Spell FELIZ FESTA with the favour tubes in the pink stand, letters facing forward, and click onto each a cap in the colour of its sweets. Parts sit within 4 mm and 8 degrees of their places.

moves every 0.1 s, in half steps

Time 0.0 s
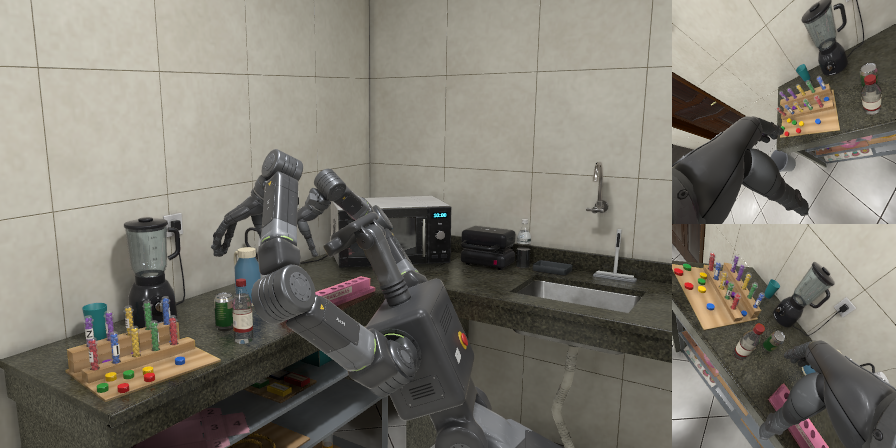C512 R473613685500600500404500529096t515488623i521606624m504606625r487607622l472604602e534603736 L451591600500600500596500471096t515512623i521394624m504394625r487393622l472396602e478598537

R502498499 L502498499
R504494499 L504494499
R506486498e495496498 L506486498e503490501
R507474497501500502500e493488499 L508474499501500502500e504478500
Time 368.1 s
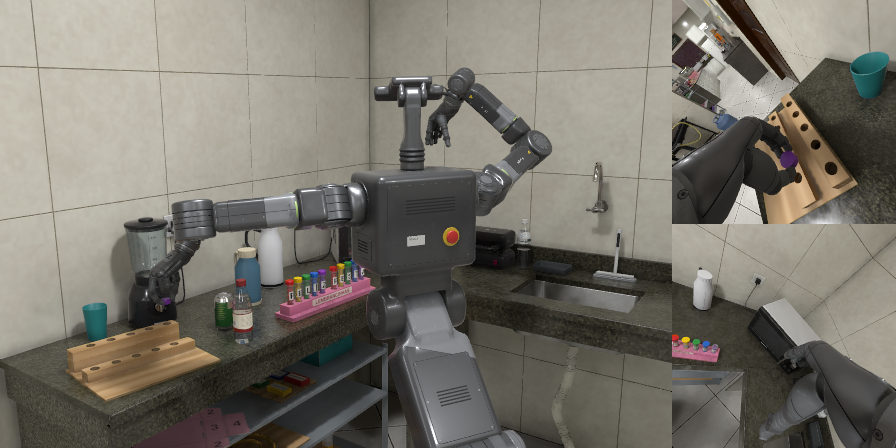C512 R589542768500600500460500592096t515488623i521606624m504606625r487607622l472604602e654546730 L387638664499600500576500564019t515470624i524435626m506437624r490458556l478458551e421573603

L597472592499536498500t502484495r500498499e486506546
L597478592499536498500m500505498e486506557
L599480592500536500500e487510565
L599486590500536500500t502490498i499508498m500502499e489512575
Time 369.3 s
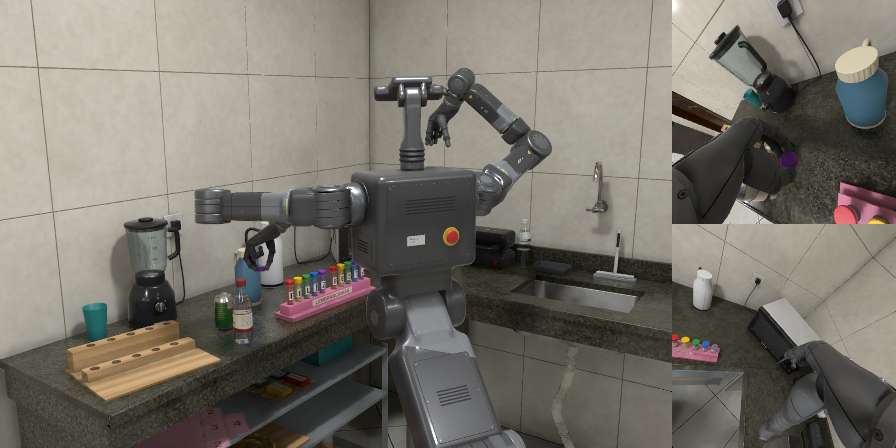C512 R589542769500600500460500592096t515488623i521606624m504606625r487607622l472604602e654546730 L444632717499600500600501497020t515471624i524435626m506437624r490457555l478458551e422574655

L599498590502536499500t501491498e545484601
L596500589502536499500e551494596
L596498589499536498500
L598500588499536498500m500502500
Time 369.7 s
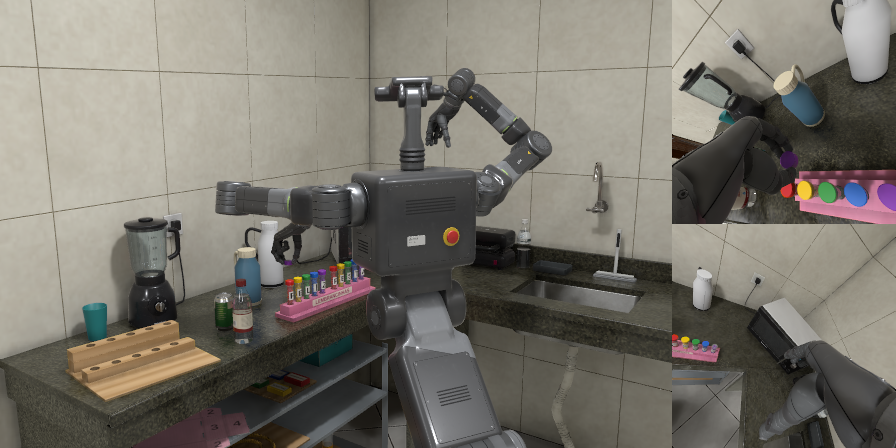C512 R589542769500600500460500592096t515488623i521606624m504606625r487607622l472604602e654546730 L467632738500600499595500469020t515471624i524436626m506437624r490457555l478458551e432572675

L599500590502536499500
L599500590502538499500t502489497i498507498m500503499e571500575
L599500590502538499500t502487496i498508497e572496568
L599500590502536499500e577498564
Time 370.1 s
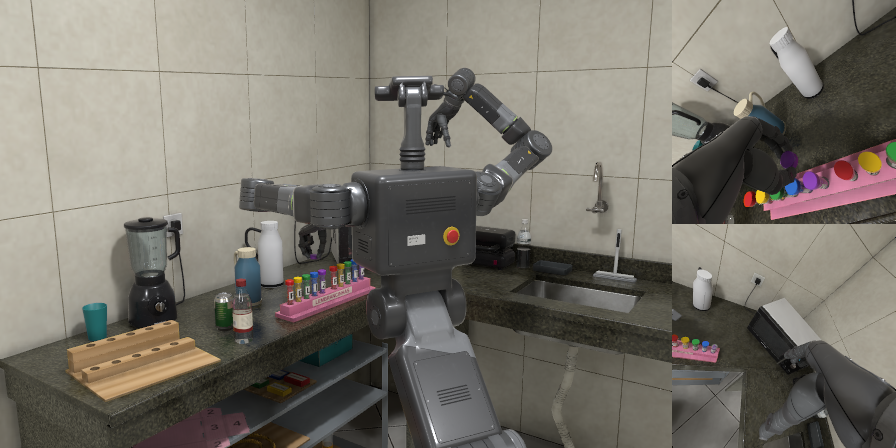C512 R589542769500600500460500592096t515488623i521606624m504606625r487607622l472604602e654546730 L487632756500600499584500446019t515470624i524435625m506437625r490457555l478458551e446572690

L598502588502536499500e579514557
L598502588502536499500t502486496i499510497m500504498
L596504589502536499500t502485496i499511497m500505498
L596506589502536499500t502484495
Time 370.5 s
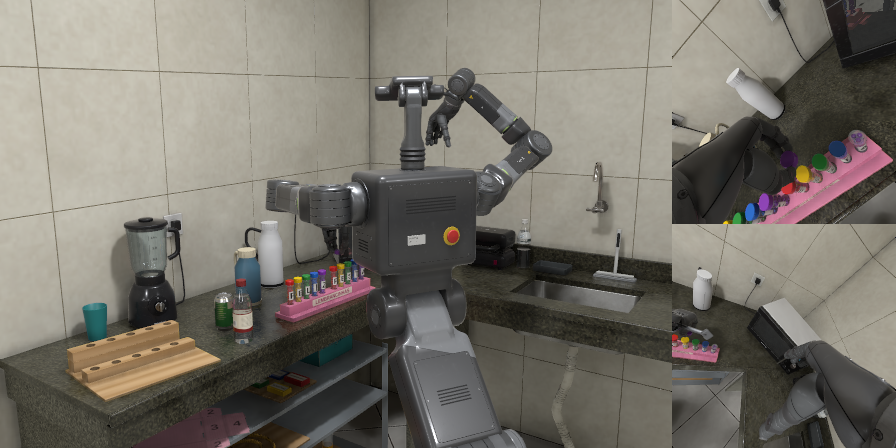C512 R589542769500600500460500592096t515488623i521606624m504606625r487607622l472604602e654546730 L507634775499600499568500427019t515470624i525435625m506437624r490457555l478458551e464574702

L590506585502536499500i498511497m500505498
L583508579502532499500e593528527
L567510564502526499500
L545516542502518499500
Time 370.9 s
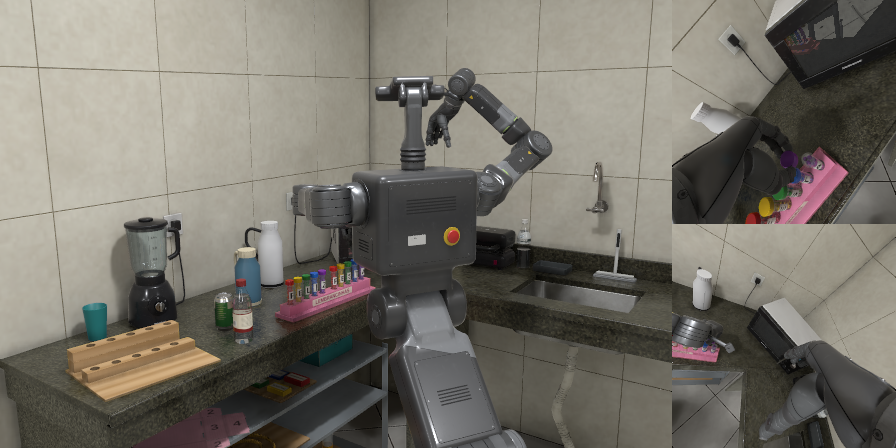C512 R589542769500600500460500592096t515488623i521606624m504606625r487607622l472604602e654546730 L523636789499600499551499414019t515470624i524435625m506437624r490457555l478458551e482579708

L522510523504510499500
L507506508t503485496
Lt503490498i498508498m500502500
hold
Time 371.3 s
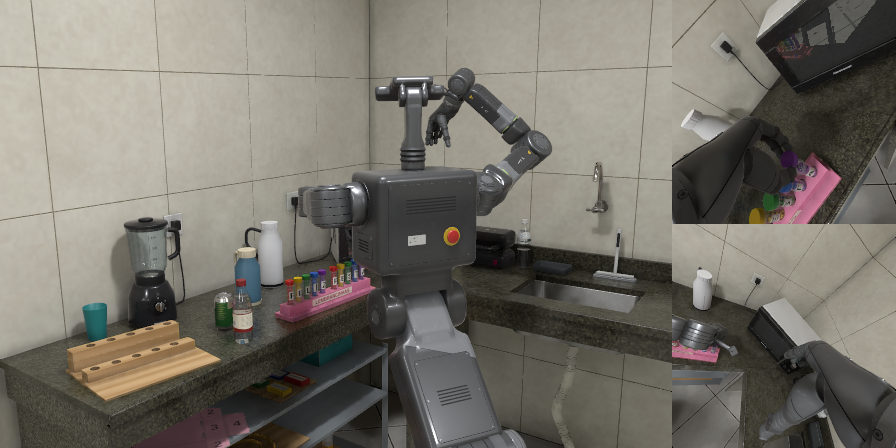C512 R589542769500600500460500592096t515488623i521606624m504606625r487607622l472604602e654546730 L525637792500600500549500413019t516470624i524435625m506437625r490457555l478458551e486580708

hold
Lt501490498m500502499
Lt501491498
L496496495i499508498
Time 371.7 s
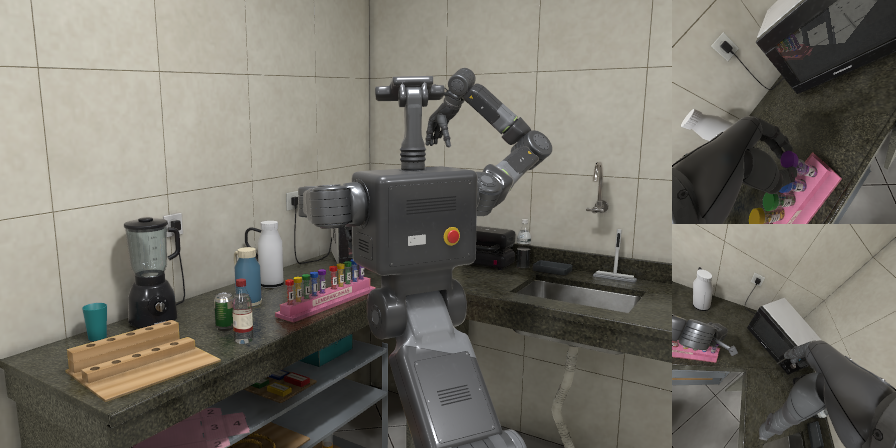C512 R589542769500600500460500592096t515488623i521606624m504606625r487607622l472604602e654546730 L525637792500600500549500413020t516471625i524435626m506437625r490457555l478458551e486580708

L495496493t501492497i499507498m500501499
Lt501492498
Lm500501500
Lt501490498i499508498m500502500
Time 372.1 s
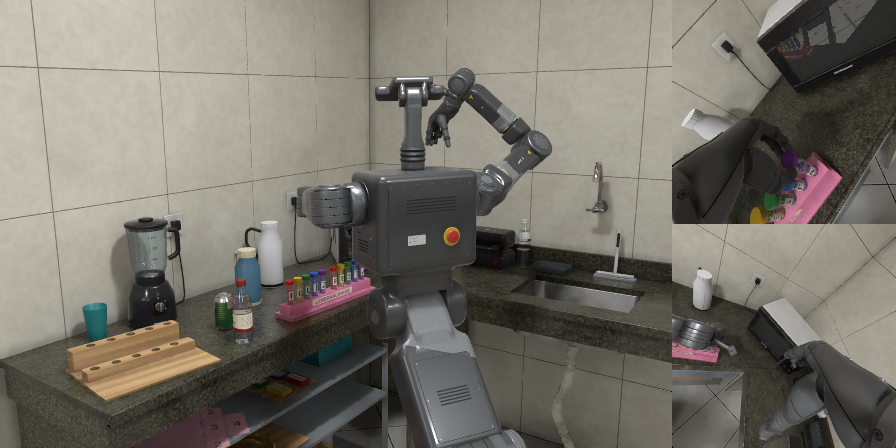C512 R589542769500600500460500592096t515488623i521606624m504606625r487607622l472604602e654546730 L525637791500600500549500413020t516471624i524435625m506436625r490457555l478458551e485580708

Lt501489497m500503499
L499498496
L500508494t502490497m500502499
L499518492
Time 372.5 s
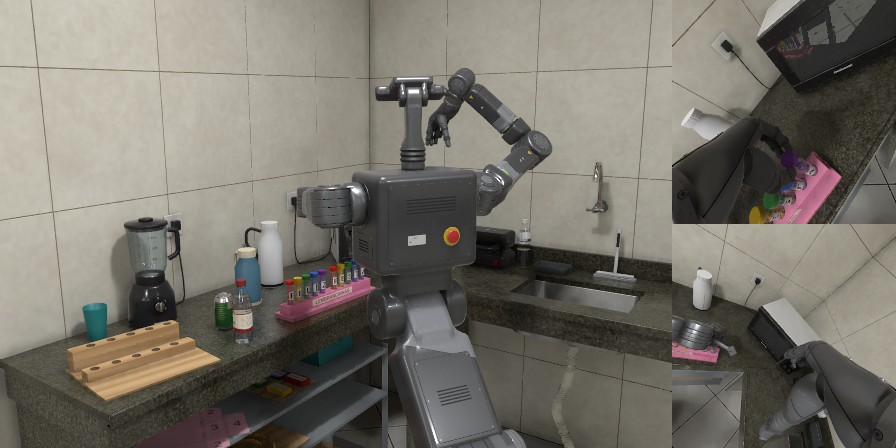C512 R589542769500600500460500592096t515488623i521606624m504606625r487607622l472604602e654546730 L525638791500600500549500413019t515470624i525435626m506437625r490457555l478458551e485581708

L499524492
L498524494
L499522496
L499518498
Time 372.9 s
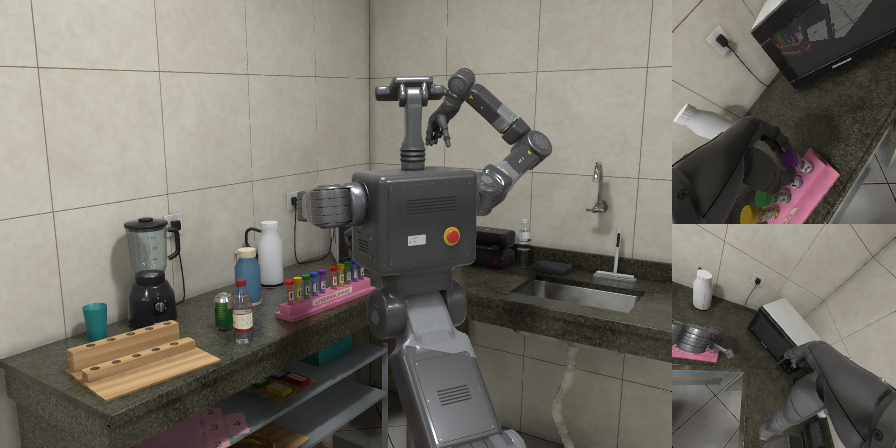C512 R589542769500600500460500592096t515488623i521606624m504606625r487607622l472604602e654546730 L525643790500600500549500413019t515471624i525435626m506437625r490457555l478458551e485584708

L499510498
hold
hold
L499500496t501492498i498507498
L499502498t500496499i499503499m500501500
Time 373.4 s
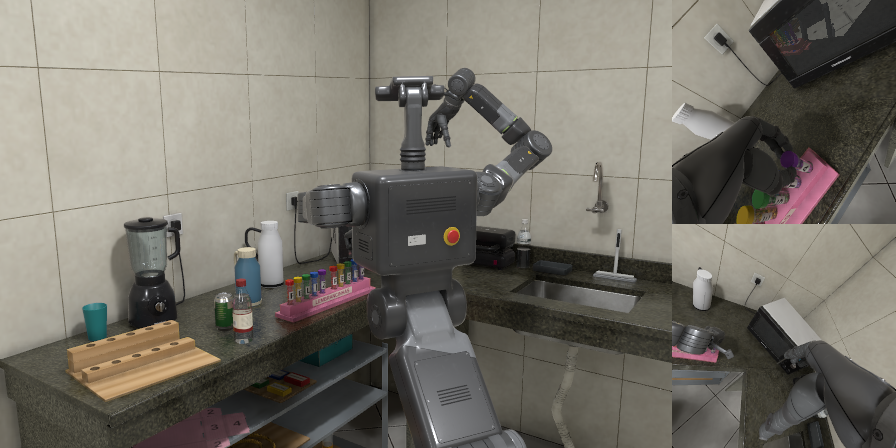C512 R589542769500600500460500592096t515488623i521606624m504606625r487607622l472604602e654546730 L525645790500600500549500413019t515471624i524435626m506437625r490457555l478458551e486585708

Lt500501500i500499500m500499500
Lt500501500
Lt500502500i500498500m500498500
L499496496t500502500i500498500m500497500
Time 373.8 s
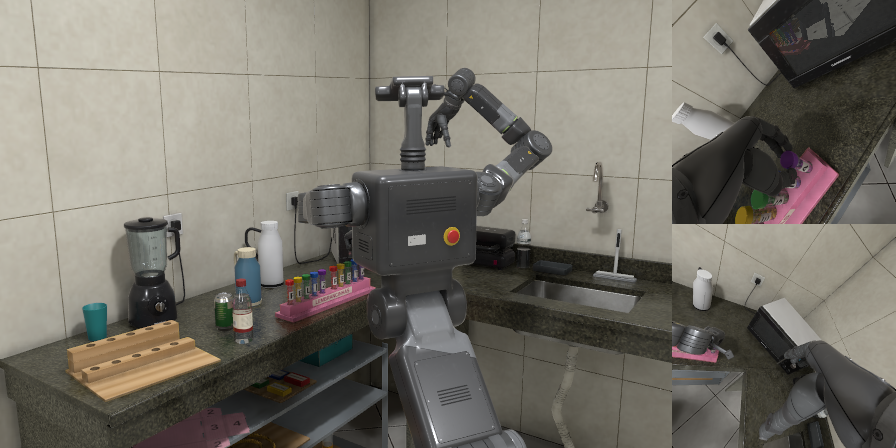C512 R589542769500600500460500592096t515488623i521606624m504606625r487607622l472604602e654546730 L525645790500600500549500413024t515473624i524433626m506435625r490457555l478458551e486585708

L494480496t500503500i500497500m500497500
L491466495r500501502l500501501
L491470495m500498500r500504504l501502505
Lr500501505l500501503
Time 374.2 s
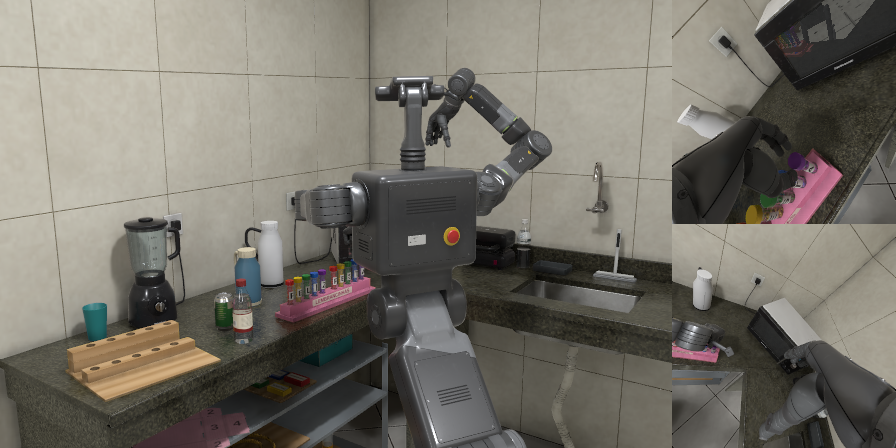C512 R589542769500600500460500592096t515488623i521606624m504606625r487607622l472604602e654546730 L524641790500600500549500413029t515475624i524431626m506432625r490459559l478460554e484583708

Lr500501503l501502505
Li499500500r500499505l501501504
hold
Lt500496501i500506500m500504501r500501505l500500503
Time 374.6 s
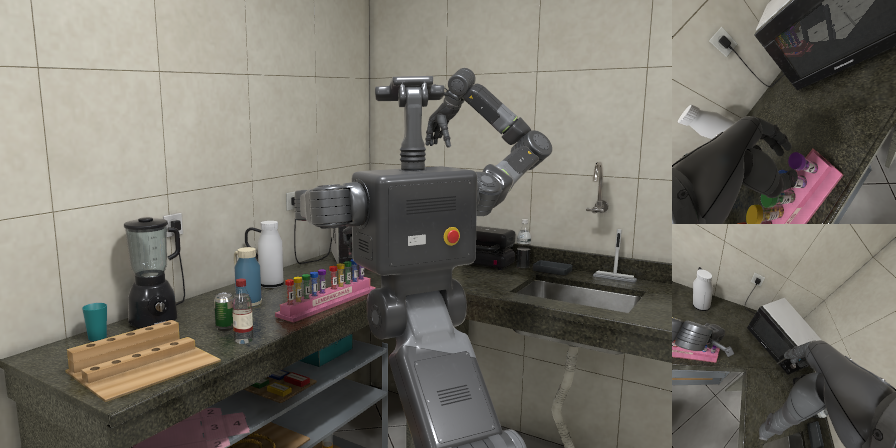C512 R589542769500600500460500592096t515488623i521606624m504606625r487607622l472604602e654546730 L524641790500600500549500413029t515475624i524431626m506431625r490459563l479461558e484583708

Lt500496501i500506500
Lt500495500i500506500m500504500
Lt500494500i500506500m500506500
Lt500494500i500506500
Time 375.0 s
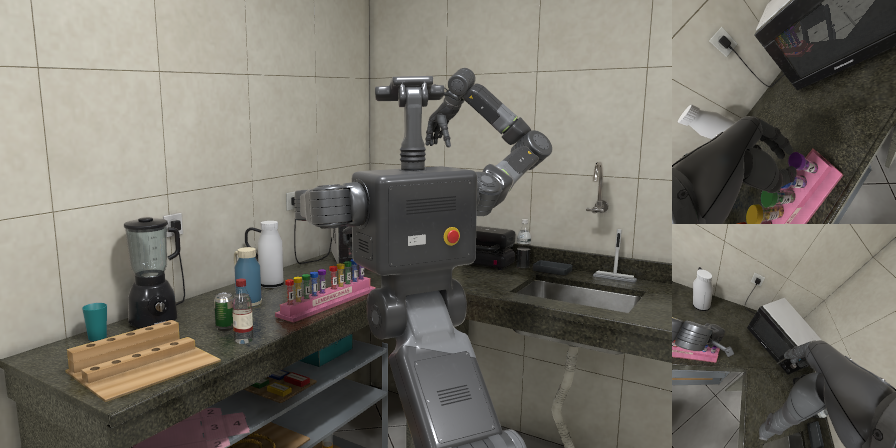C512 R589542769500600500460500592096t515488623i521606624m504606625r487607622l472604602e654546730 L524641790500600500549500413015t515469625i524439626m506438626r490460566l479461560e484583708

Lt500494500i500507500m500505500
Lt500494500i500507500m500506500
Lt500494500i500507500m500506500
Lt500494499i500506499m500506499
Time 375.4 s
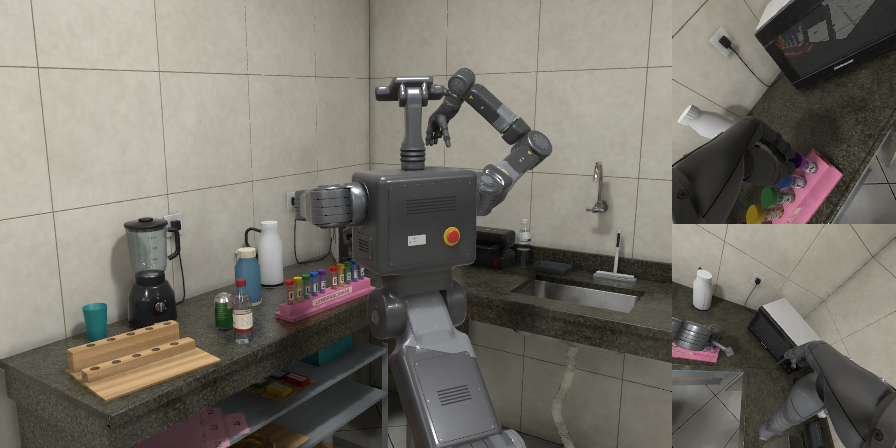C512 R589542769500600500460500592096t515488623i521606624m504606625r487607622l472604602e654546730 L524641790500600500549500413001t515462625i524447626m506445626r490460566l479461560e484583708

Lt500494499m500506499
L499500498t500491497i499505498m500504498r500500499l500500499
L499506498t502482493i497509496m500507496r500500497l500500497
L500514496t502480492i497510496m499508496l501500497
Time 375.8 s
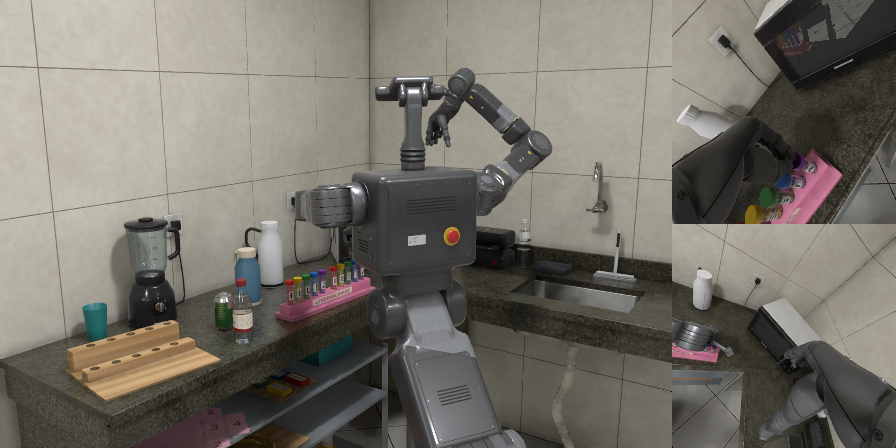C512 R589542769500600500460500592096t515488623i521606624m504606625r487607622l472604602e654546730 L524641790500600500549500413000t515457624i524450625m506449624r490460565l478461559e484583708

L498518494t501490496i498505498m499503498r500500497l501499497
L497524493t501492497r500500497l501499497
L497530493t503481492i497510496m500508496r500500497
L497532493t505473486i496514493m500512493r500500497l500500498
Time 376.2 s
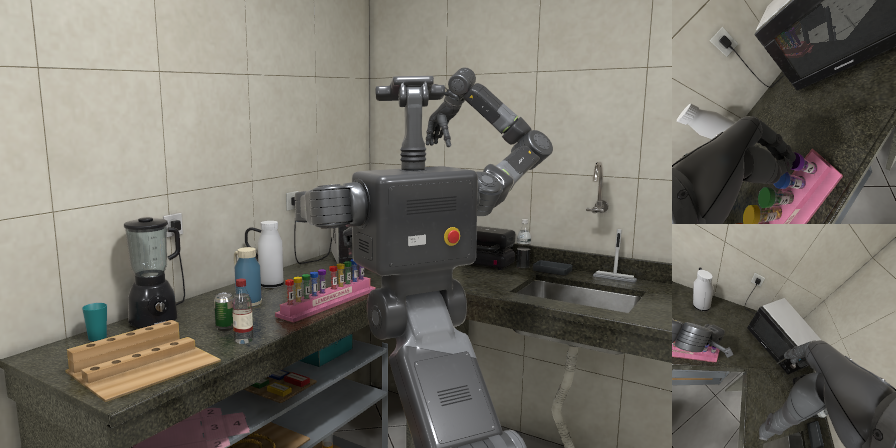C512 R589542768500600500460500592096t515488623i521606624m504606625r487607622l472604602e654546730 L524642790500600502549502413000t515456623i524451625m506450624r491460561l479460555e484584707

Lr500500497l500500498
Ll500500498
L497532493t506476487m503509495r499499498l500499498
hold
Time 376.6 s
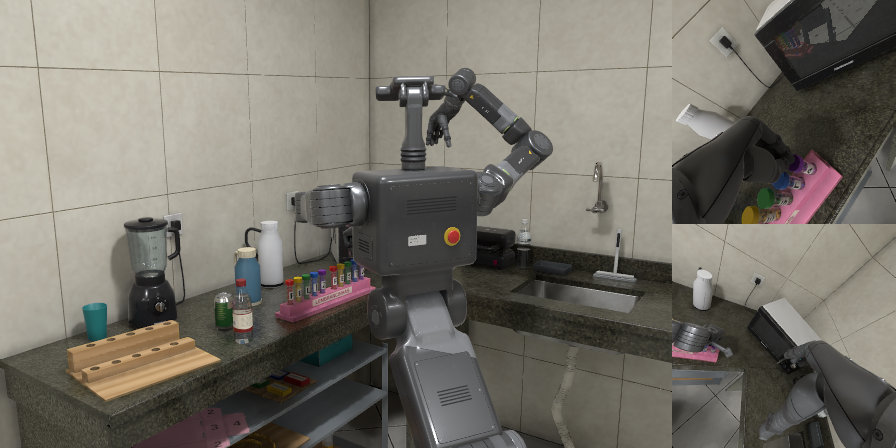C512 R589542768500600500460500592096t515488623i521606624m504606625r487607622l472604602e654546730 L524642790500600502549502413000t512453622i521453624m502452623r490460558l479459552e484584707

L497528493t506477488i498511495m503509495
L498510494t505487494i500503498m503503498r500500501l501501501
L501492497t503508500i502488501m504489501r500500504l501501504
L505488502t503520502i503478502m502483502r500500508l500501507
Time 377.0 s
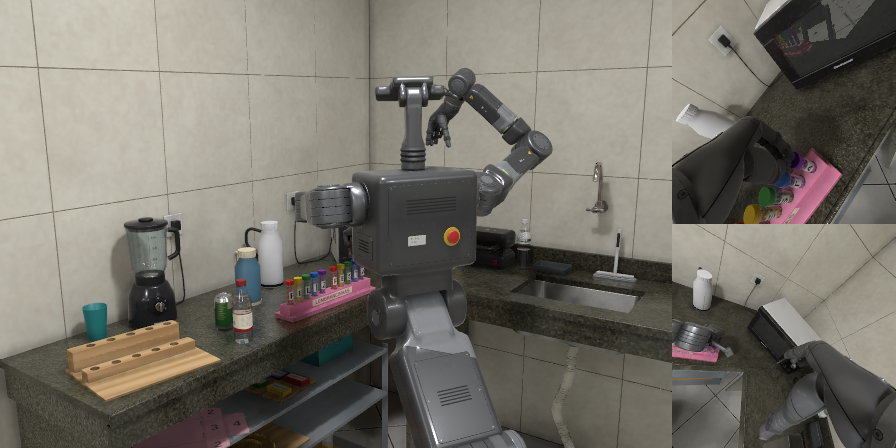C512 R589542769500600500460500592096t515488623i521606624m504606625r487607622l472604602e654546730 L524642790500600500549500413000t514455622i523446625m505445623r490460560l479460554e484584707

L510490504t501522503i501485501m501487501l500501506
L509492501t500517502i500488500m501488501r500500504
hold
hold
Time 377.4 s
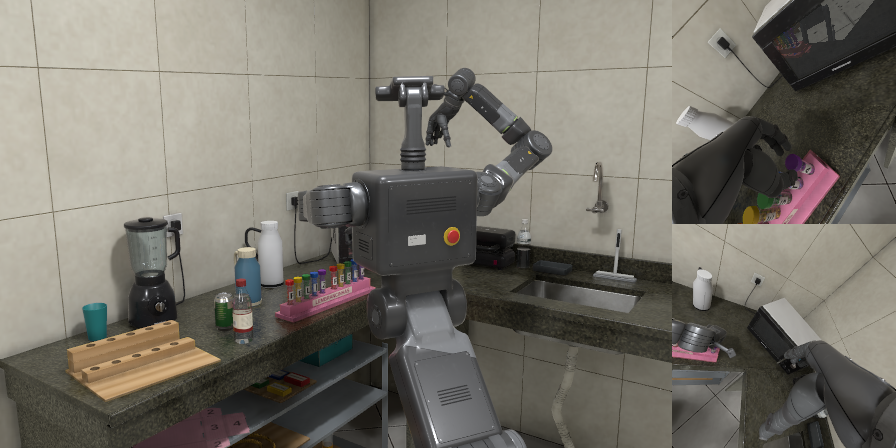C512 R589542769500600500460500592096t515488623i521606624m504606625r487607622l472604602e654546730 L525641791500600500549500413030t515475624i524431625m506431625r490460566l479461559e486584708

hold
Lt500501500
L497504499
L497514499
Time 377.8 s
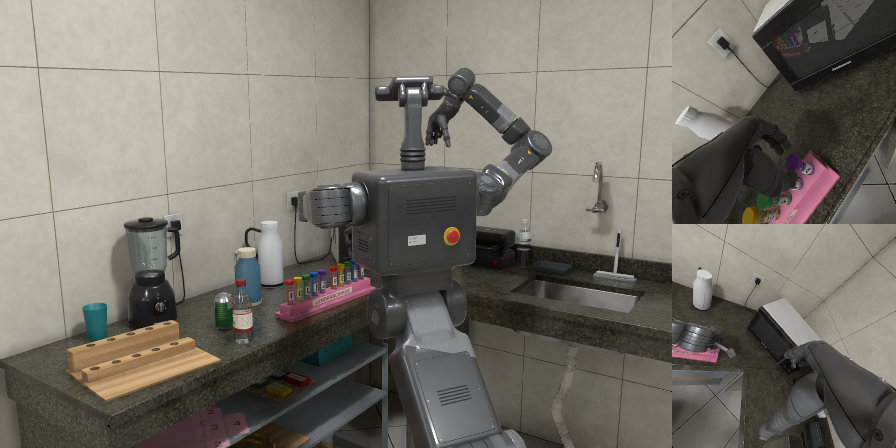C512 R589542769500600500460500592096t515488623i521606624m504606625r487607622l472604602e654546730 L525642791500600500549500413031t515476624i524430625m506430625r490460566l479461559e486584708

L497520499
L497520497
L499514496
hold
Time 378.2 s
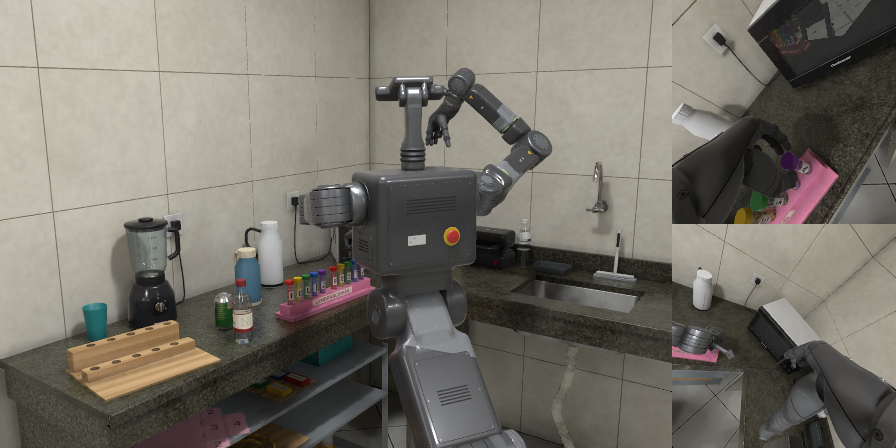C512 R589542769500600500460500592096t515488623i521606624m504606625r487607622l472604602e654546730 L525645791500600500549500413031t515476624i524430625m506430625r490460566l479461559e487586707

hold
hold
Lt500495500i500504500m500504500
hold
Li500504500m500504500
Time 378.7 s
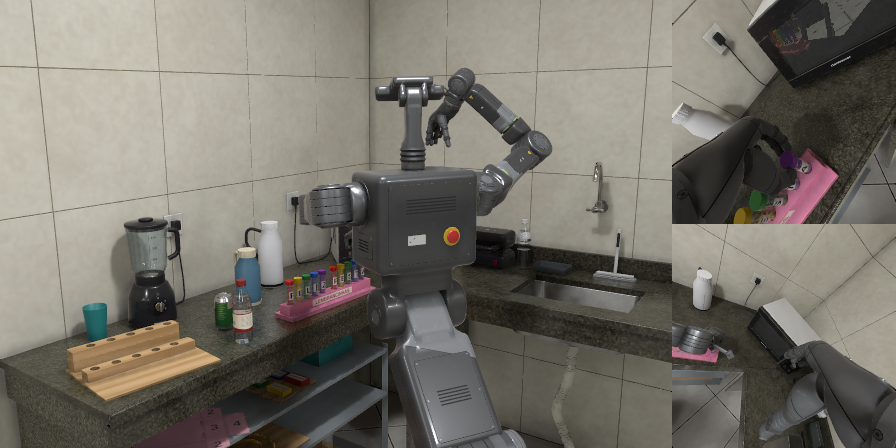C512 R589542769500600500460500592096t515488623i521606624m504606625r487607622l472604602e654546730 L525645791500600500549500413024t515472624i524433625m506433625r490460566l479461559e487586707

Lt500496500i500504500m500504500
Lt500501500i500504500m500504500
Lt501490498i499504499m500503499r500500499l500500499
Lt502478493i499508497m500507496r500500497l500500497
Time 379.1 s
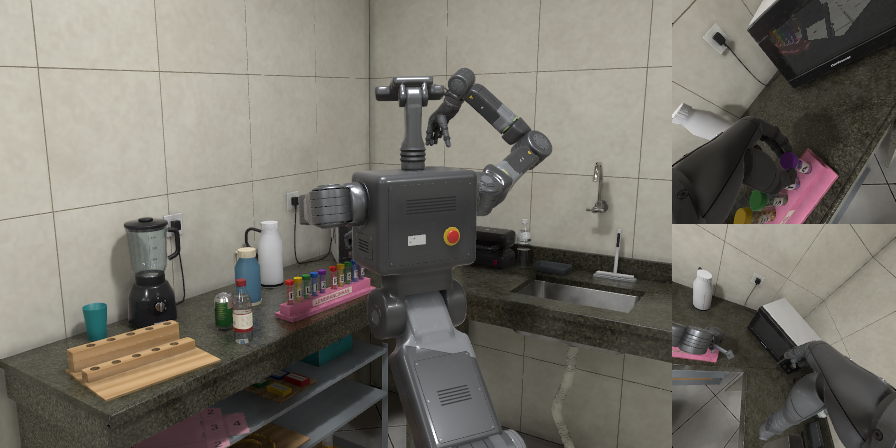C512 R589542769500600500460500592096t515488623i521606624m504606625r487607622l472604602e654546730 L525645791500600500549500413021t515471624i524435625m506436625r490460565l479461559e487586707

Lt503472490i498510496m499509495
L499494498t502477491m499509496r500500497l501499497
L501488497t502479492i498514496m500510496r500500497l501499498
L501482497l501499498
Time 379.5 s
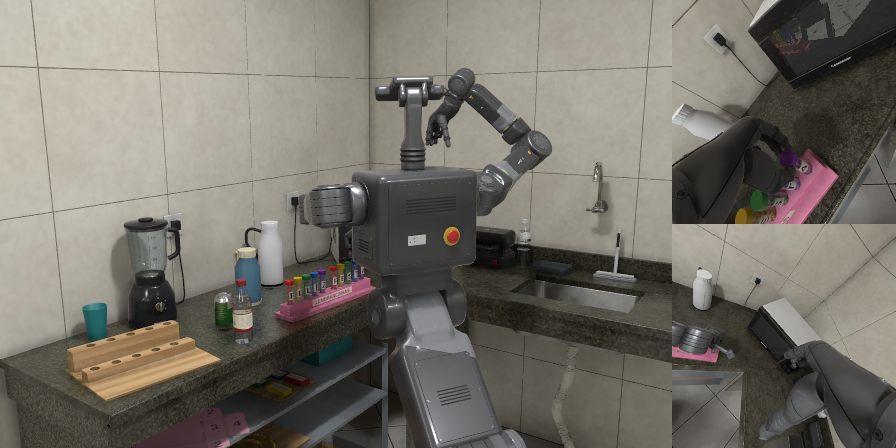C512 R589542769500600500460500592096t515488623i521606624m504606625r487607622l472604602e654546730 L525644791500600500549500413018t515468623i524434625m506436624r490460561l479460555e487586708

L500482496t502480493r500500497l500500498
L499486496i498513496m499510497l500500498
Lt502480493m499509497r500499497l500500498
Lt502481494i498512497l500499498
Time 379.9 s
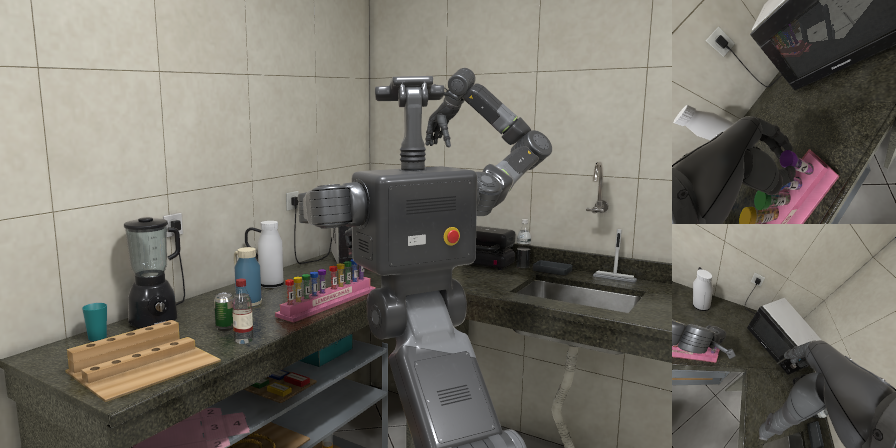C512 R589542769500600500460500592096t515488623i521606624m504606625r487607622l472604602e654546730 L525643791500600500549500413018t515469624i524435625m506437624r490459558l479460553e486585708

Lt502482494i498511497m500508497r500499498
Lt502483495m500507498r500499498l500499499
Lt502484495i498510497m500506498l500499499
L499502498499502498500t502485496r499499499
L499508498499506498500r499498499
L499512496500506500500t502486496i498509497m500505498
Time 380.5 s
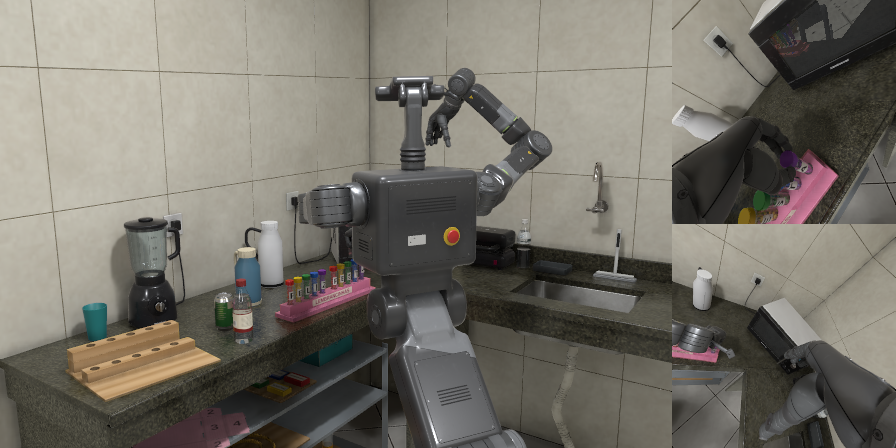C512 R589542769500600500460500592096t515488623i521606624m504606625r487607622l472604602e654546730 L525644791501600500547499412018t515470624i524435625m506437625r490458556l478458551e486585708

L499510496500506500500r500499500
L499506496t502487496
Li499508498
Lt502486496
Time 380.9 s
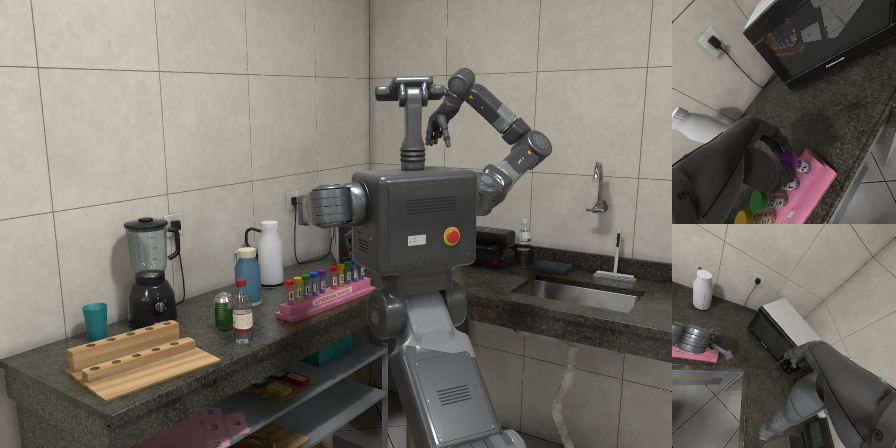C512 R589542769500600500460500592096t515488623i521606624m504606625r487607622l472604602e654546730 L525645791500600500545499411019t515470624i524435625m506437625r490457556l478458551e486586707

hold
Lt502485495i498509497
Lt501492498i499505499m500503499
L499500498t500501500i501500500m500501500
Li500499500m500499500
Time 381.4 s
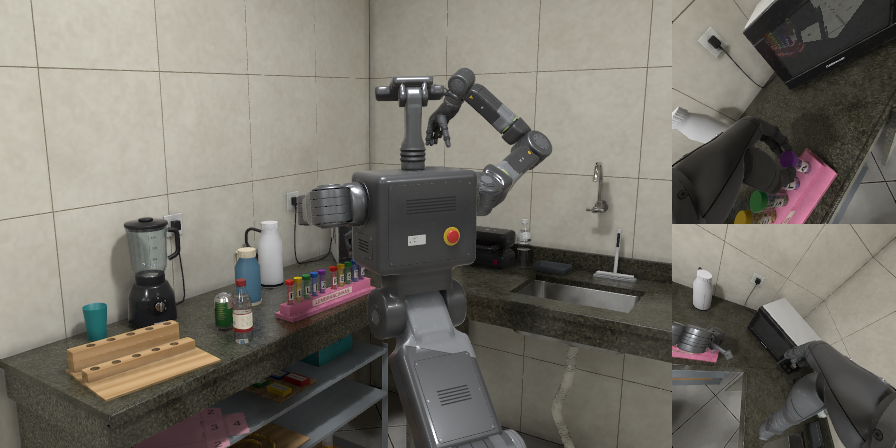C512 R589542769500600500460500592096t515488623i521606624m504606625r487607622l472604602e654546730 L525645791500600500545499411020t515471624i524434625m506437625r490457556l478458551e486586707

L499502496t500501500i500498500m500498500
L499500496t500501500i500497500m500497500
Lt500503500i500497500m500497500
L499486498t500509500i500492500m500491500r500502503l500502503
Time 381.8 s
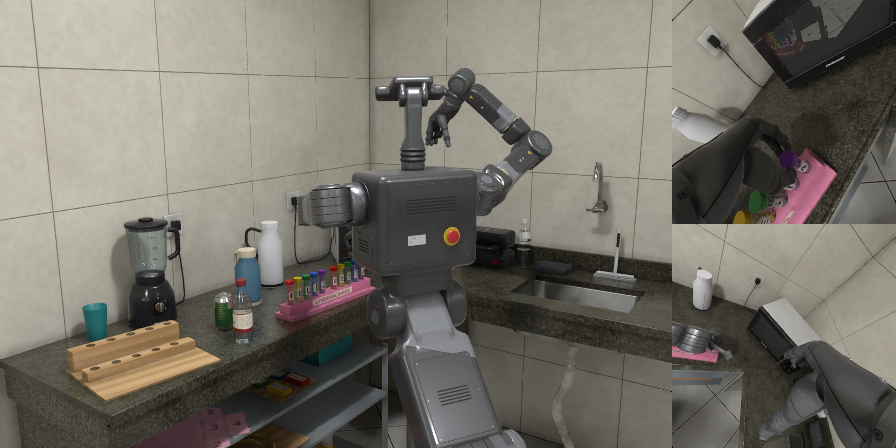C512 R589542769500600500460500592096t515488623i521606624m504606625r487607622l472604602e654546730 L525646791500600499545499411025t515473624i524431625m506434625r490457556l478458551e486587707

L499470498503500501500t500514500i500488500m500486500r500501503l500501503
L501454487t500517500i500484500m500483500r500502506l501502506e489472504
L507446469t500518500i500483500m501482500r500500504l500500503
L516450444500498500500t500515500i500486500m501485500r500500503l500500503
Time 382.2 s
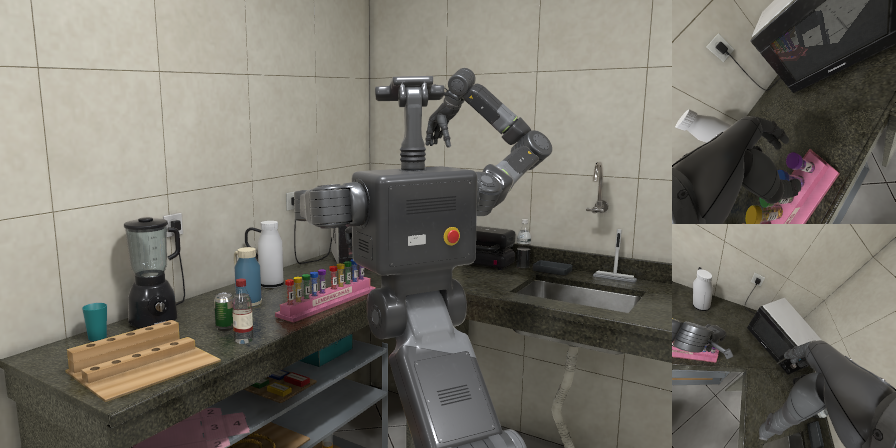C512 R589542769500600500460500592096t515488623i521606624m504606625r487607622l472604602e654546730 L526639789500600501545501411061t515491624i524414626m506415625r490459562l478460556e483582707

L526462419t500510500r500500502l500500502
L529476406498496501500r500500502
L528486405r500500502e479492496
L525492417500496500500r500500502l501500501
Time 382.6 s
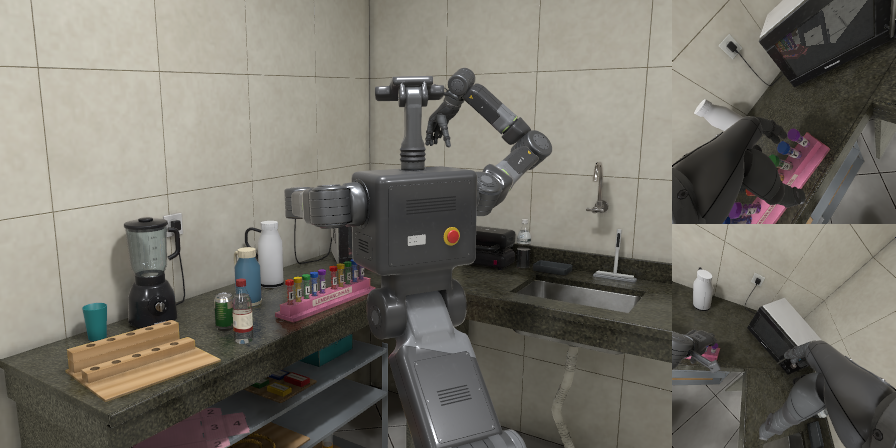C512 R589542769500600500460500592096t515488623i521606624m504606625r487607622l472604602e654546730 L531633772500600501547501412080t515501624i524406626m507406625r490459564l478460558e476580706

L518496437
L510498461r500501501
L503498481r500501501l500501501
L501498493
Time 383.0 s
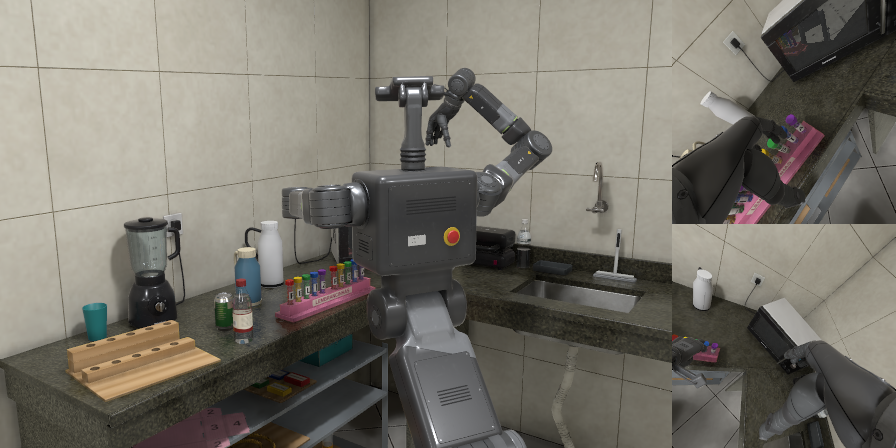C512 R589542769500600500460500592096t515488623i521606624m504606625r487607622l472604602e654546730 L534633763500600501548501412080t515501624i524406626m507406625r490459566l479460559e474581705

hold
hold
hold
hold
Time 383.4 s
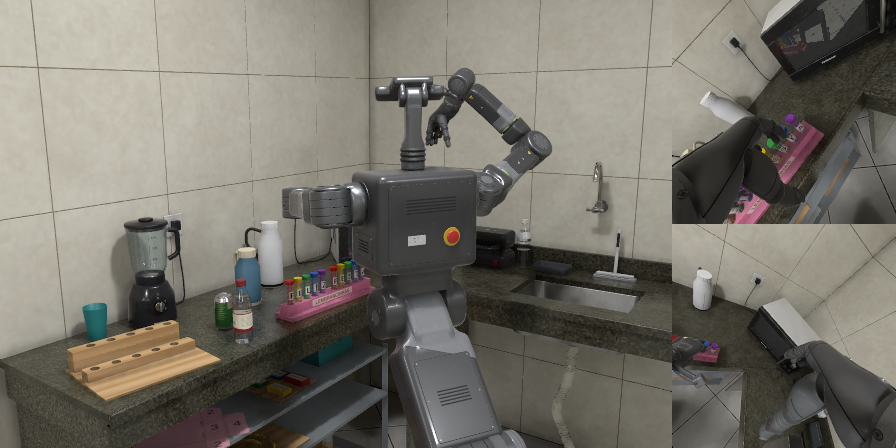C512 R589542769500600500460500592096t515488623i521606624m504606625r487607622l472604602e654546730 L534633763500600501548501412080t515501624i524406626m507406625r490460566l478461560e475581705

hold
hold
hold
hold
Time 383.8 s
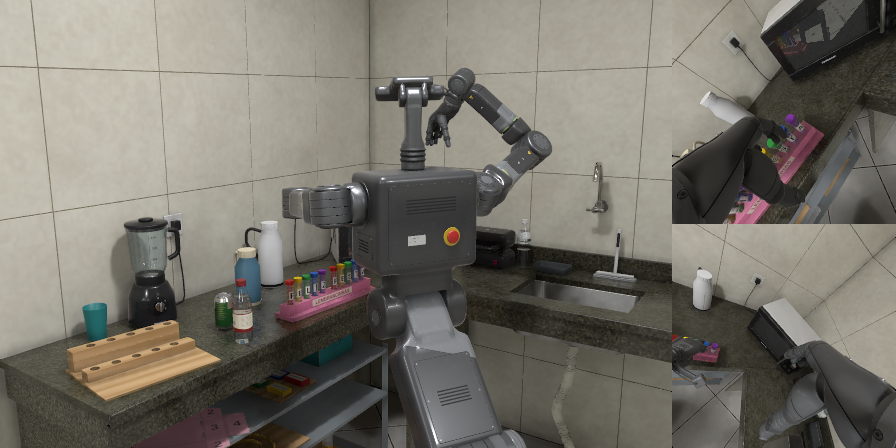C512 R589542769500600500460500592096t515488623i521606624m504606625r487607622l472604602e654546730 L534633763500600501548501412080t515501624i524406626m507406625r490460566l478461560e475581705

done
